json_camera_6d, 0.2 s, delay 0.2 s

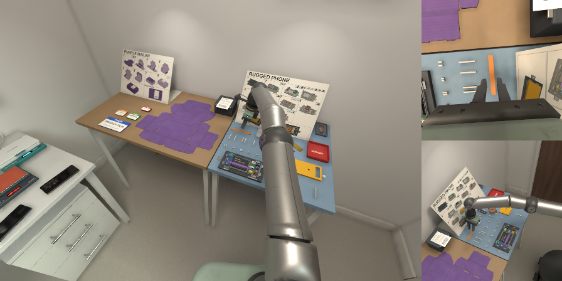R 184 -87 991, -18 64 74, 39 -65 66, 22. Base. Camera 691, 0 -71 -70
{"arm": {"position": [0.184, -0.087, 0.991], "rotation": [-0.904, -0.408, 0.131, 0.387, -0.647, 0.657], "gripper": 0.022}, "base": [0.000, 0.000, 0.000]}

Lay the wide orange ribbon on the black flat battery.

{"arm": {"position": [0.191, -0.071, 1.005], "rotation": [-0.904, -0.408, 0.131, 0.388, -0.649, 0.655], "gripper": 0.022}, "base": [0.000, 0.000, 0.000]}
